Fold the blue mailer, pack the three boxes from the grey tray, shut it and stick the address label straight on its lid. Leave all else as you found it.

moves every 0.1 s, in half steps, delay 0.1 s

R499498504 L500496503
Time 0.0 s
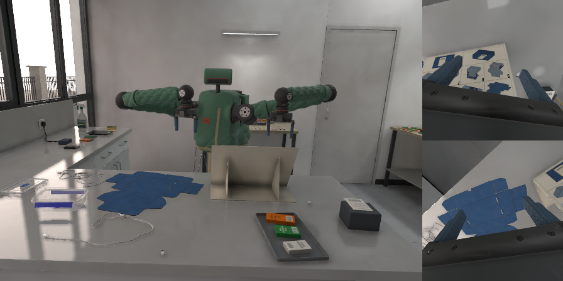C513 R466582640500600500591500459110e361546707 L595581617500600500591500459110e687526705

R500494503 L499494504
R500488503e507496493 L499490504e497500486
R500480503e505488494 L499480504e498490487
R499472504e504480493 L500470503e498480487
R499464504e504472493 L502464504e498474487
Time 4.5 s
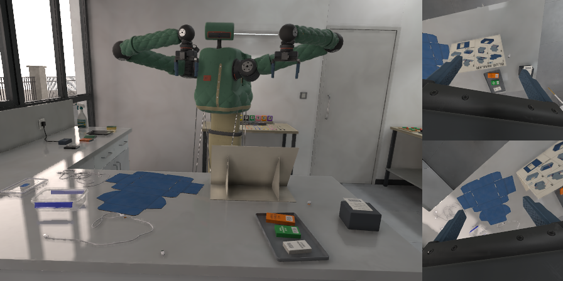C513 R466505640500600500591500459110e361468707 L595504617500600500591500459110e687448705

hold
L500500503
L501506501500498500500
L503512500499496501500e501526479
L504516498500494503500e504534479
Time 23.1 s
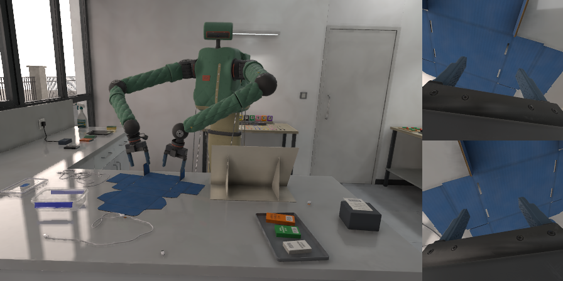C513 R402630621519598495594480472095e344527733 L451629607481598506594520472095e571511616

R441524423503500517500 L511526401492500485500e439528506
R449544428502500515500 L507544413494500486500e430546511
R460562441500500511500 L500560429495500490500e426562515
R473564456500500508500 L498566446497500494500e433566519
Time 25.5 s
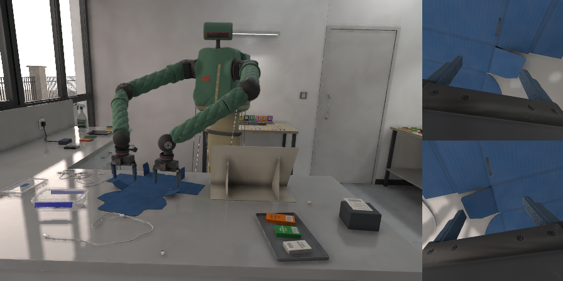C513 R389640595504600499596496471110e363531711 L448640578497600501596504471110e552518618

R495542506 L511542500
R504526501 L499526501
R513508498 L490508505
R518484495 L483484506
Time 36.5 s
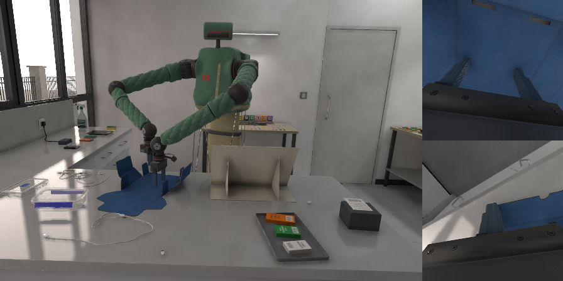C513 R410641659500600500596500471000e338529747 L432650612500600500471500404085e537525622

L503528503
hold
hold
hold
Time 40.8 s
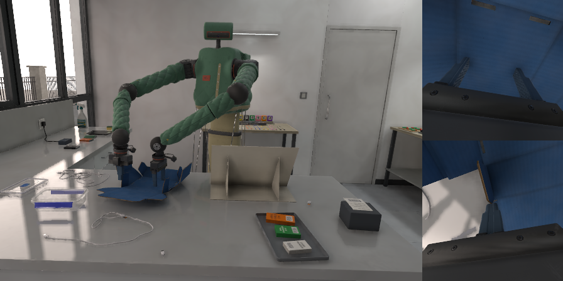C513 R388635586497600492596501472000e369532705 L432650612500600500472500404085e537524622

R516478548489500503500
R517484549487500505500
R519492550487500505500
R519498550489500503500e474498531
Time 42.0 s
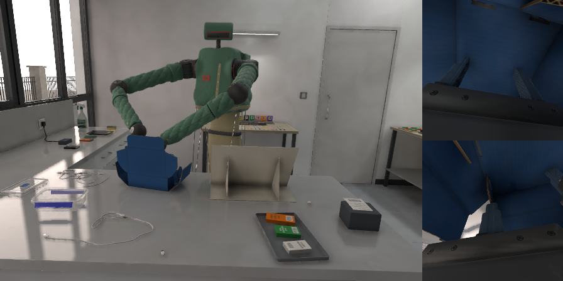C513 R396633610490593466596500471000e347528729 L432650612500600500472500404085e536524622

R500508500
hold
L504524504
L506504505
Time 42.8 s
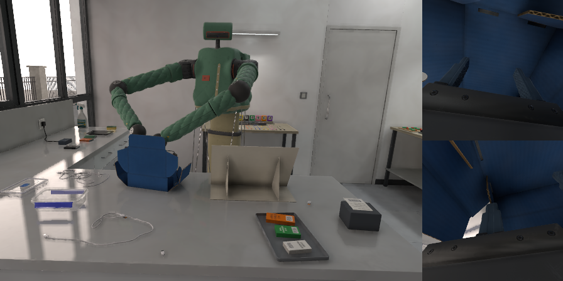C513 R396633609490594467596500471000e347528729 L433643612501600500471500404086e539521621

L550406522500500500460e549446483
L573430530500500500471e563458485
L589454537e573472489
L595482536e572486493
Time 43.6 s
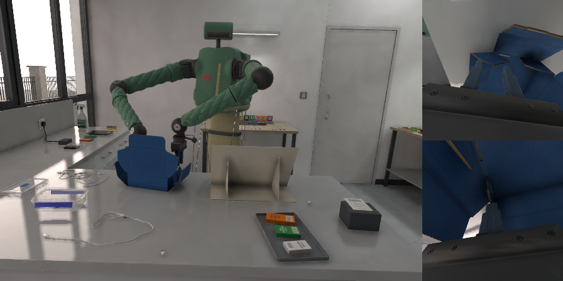C513 R396633609490593466596500471000e347528730 L459627621500600499472499404038e566503615

L493510475
L489504471
L489500471
L490504469
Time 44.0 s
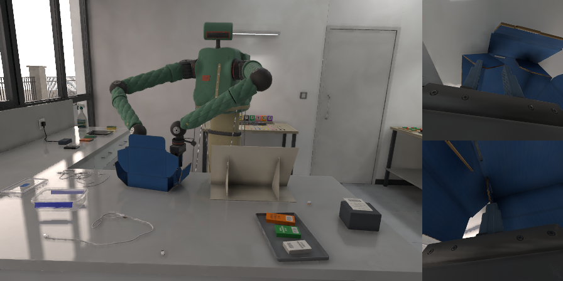C513 R396633609490594466596500471000e347528730 L458629616500600500472500404038e565505616

L492508468
L492512468500500500500
L490514469
L491518472e469524504
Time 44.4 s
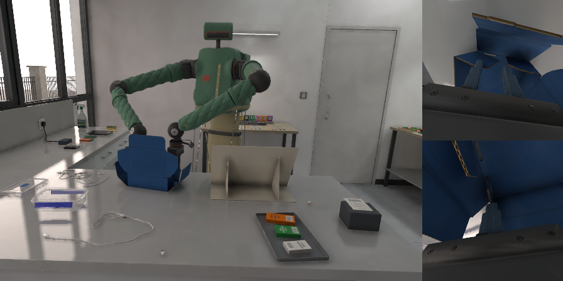C513 R396633609490594466596500471000e347528729 L455630609501600500472500404038e563507616

L492520473
L494524480
L497526489
L501526496
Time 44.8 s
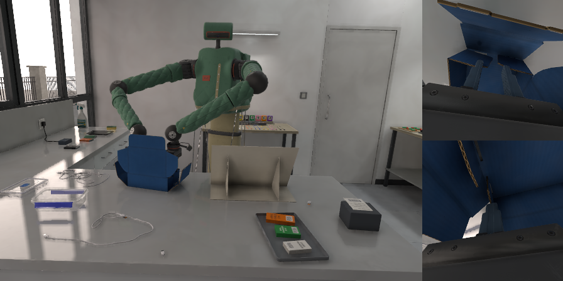C513 R396633609490594466596500471000e347528729 L453633604501600501471501404037e560509616

L504526501
hold
L504518504
hold
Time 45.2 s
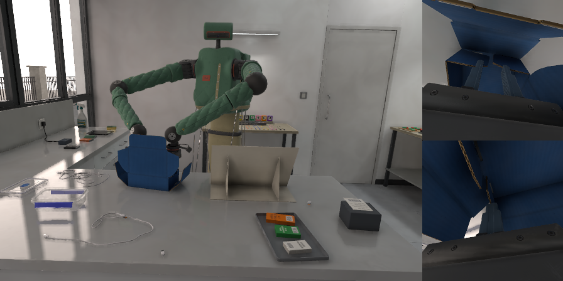C513 R396633609490593466596500471000e347528729 L453634603500600500472500404036e559511616

hold
R497488503
R493470507e496486502
R479440519496500502500e481468515
R466424531494500503500
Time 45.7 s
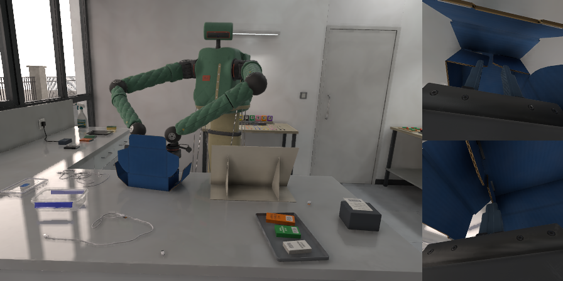C513 R395630610490593466596500471000e346527730 L453634603500600500472500404035e559511616

R448428541493500502500
R434444545493500502500
R417468548493500502500e464480565
R414492545494500503500e472490559
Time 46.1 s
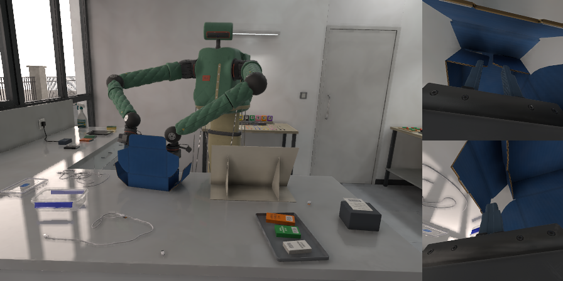C513 R385617618488591461596500471000e336519743 L453634603500600499472500404036e559510616

R428522536494500503500e483506544
R454550526493500502500e498526520
R485562510493500502500
R511556500
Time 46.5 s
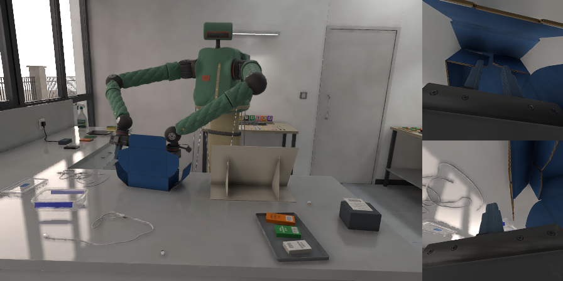C513 R370621625487589457596500471000e332518755 L453634603500600499472500404036e559511616

R536520490
R550486487499500501510
R559468484499500501508e516500463
R560470485500500500525e517498458
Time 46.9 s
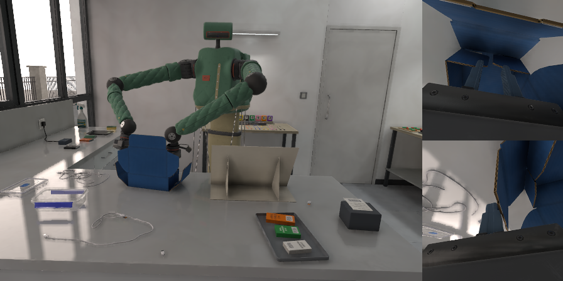C513 R376626624487588455596500471000e334523752 L453634603500600500472500404035e559510616

R563476482500500500500e520504455
R566488482500500500528e525516452
R567502481e529520448
R564512481500500500521e532522448
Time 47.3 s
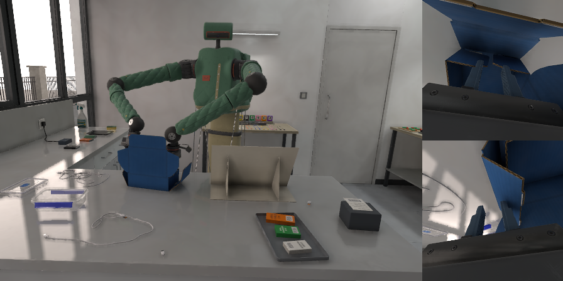C513 R389623620487588455596500471038e337523745 L453634603500600499472500404036e559511616

R556526484
R542536487500500500495
R527544495
R518544498500500500486
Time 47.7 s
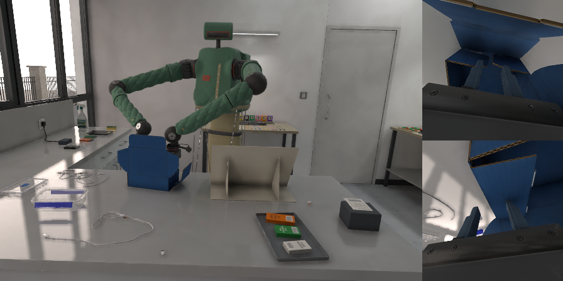C513 R399629617487588455596500471046e342528738 L453634603500600499472499404036e559510616

R504542501e518526484
R497542503500500500489e516522485
R496540504
R499544504500500500494
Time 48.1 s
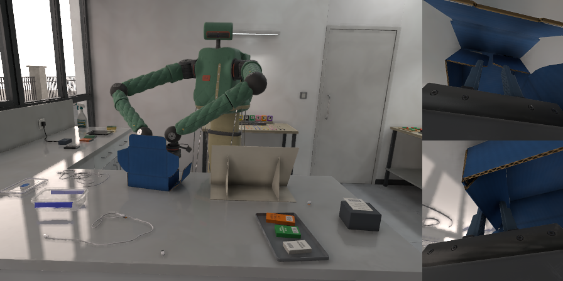C513 R399637616486588455596500471027e344533736 L453634603500600499472499404036e559510616

R497542503
R496544504500500500495
R494534503501500501497
R494524503501500501490
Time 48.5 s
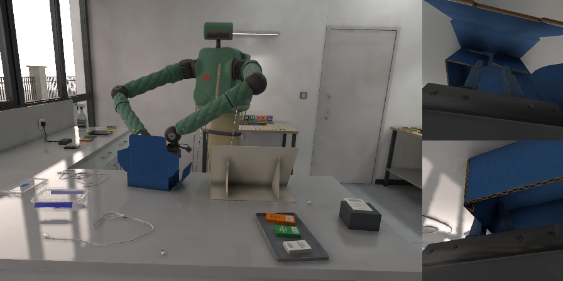C513 R399645617487588455596499472021e346537737 L453634603500600499472499404036e559511616

R496508502500500503479
hold
hold
hold
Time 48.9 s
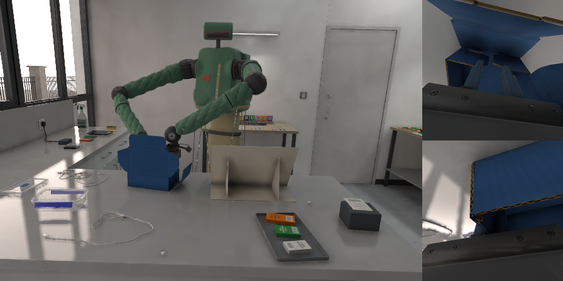C513 R398647617488588455596500473010e346538737 L452634603500600499472499404037e559510616

R503500500499504501500
hold
hold
hold
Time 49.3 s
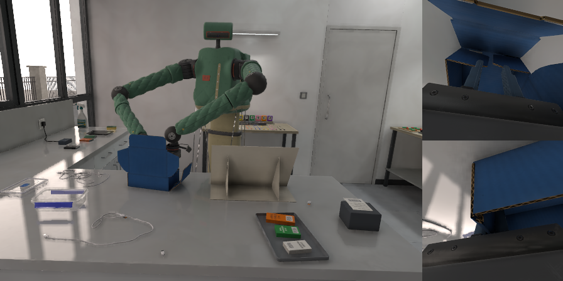C513 R398647617488588455596499473009e346538737 L452634603500600499472499404037e559510616

R503504500499504501507
R503510500
R503518500e516514482
R503528500500502503507
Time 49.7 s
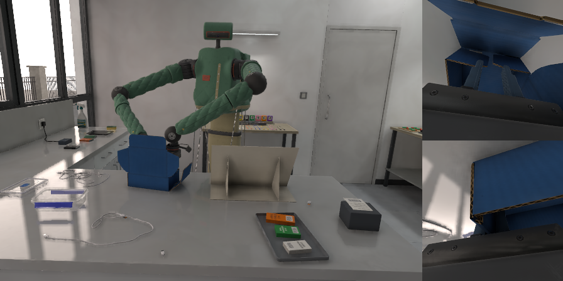C513 R398647617488588455596499472010e346538737 L452634603500600499472499404037e559510616

R501534501
R501540501
R501542499
R501544499494502503507
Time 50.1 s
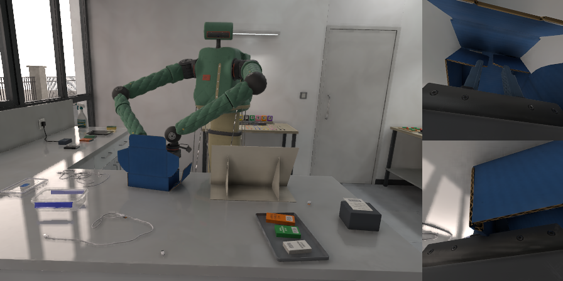C513 R398649618488590457596500472011e347538736 L452634603500600499472499404037e558511616

hold
R500542497
hold
hold
R501536496490502505490
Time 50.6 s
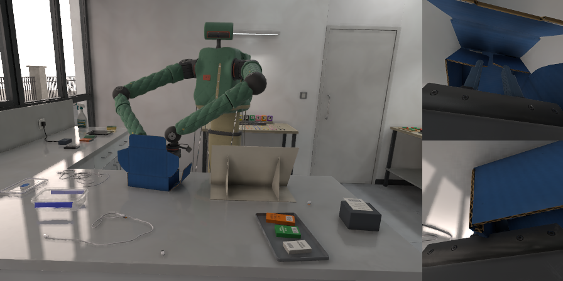C513 R398649618489590458596499472010e347538735 L452634603500600499472499404037e558511617

R501532496
R501522496
R501512496
R501506496
R501500496e507508493
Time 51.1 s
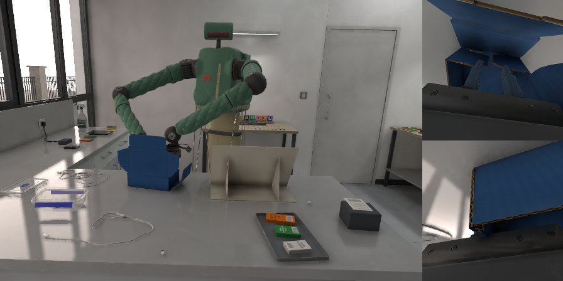C513 R398649618488590458596499472010e347539735 L452634603500600499472499404036e558511617

R503498494e507506493
Re507512498
hold
R501498496
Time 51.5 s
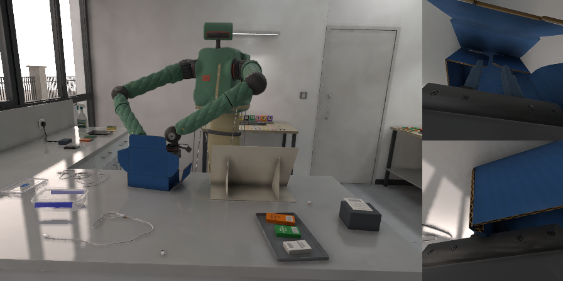C513 R398649618488590458596499472010e347538735 L452634603500600499472499404036e559511616

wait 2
R503502497493502504507
R503506497
R503512497
R501520499
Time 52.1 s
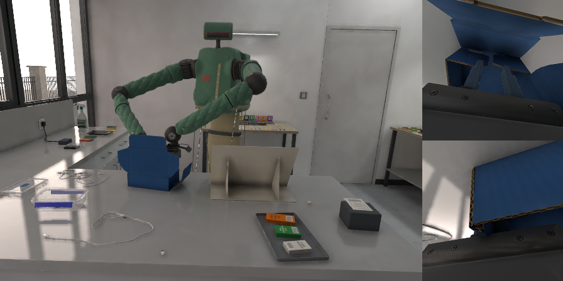C513 R398649618489590458596499472010e347538735 L452634603500600499472499404037e559510616

R501530499
R501536499
R501540499
R501544499493502504507
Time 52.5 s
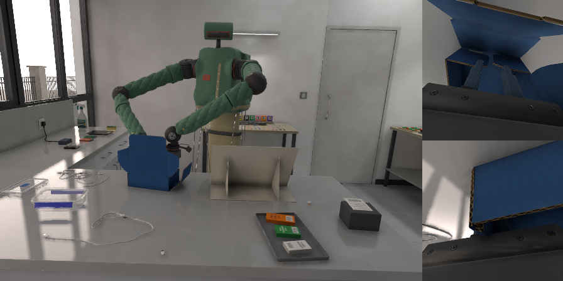C513 R398649618489590458596499472010e347538735 L452634603500600499472499404037e559511616

hold
hold
R500542497
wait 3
R500538497
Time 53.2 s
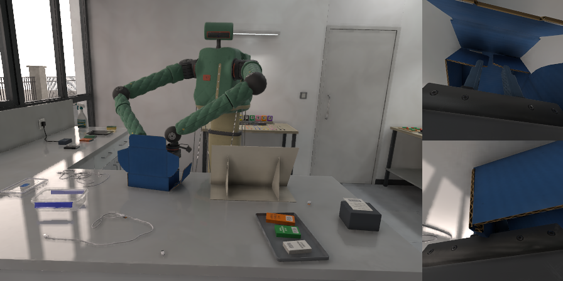C513 R398649618489590458596499472010e347539735 L452634603500600499472499404037e558511617

R500532497
R500522497
R503512497
R503502497e506508497
R503492497
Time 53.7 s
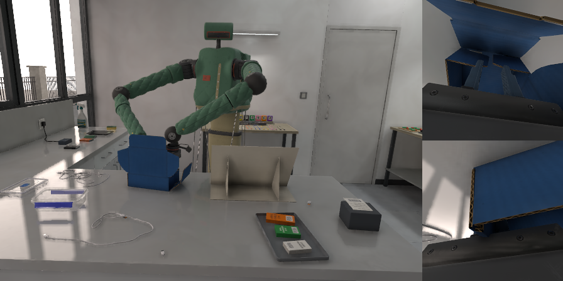C513 R398649618489590458596499472010e347539735 L452634603500600499472499404036e558511617

R503488497
R501486499
R503488500
hold
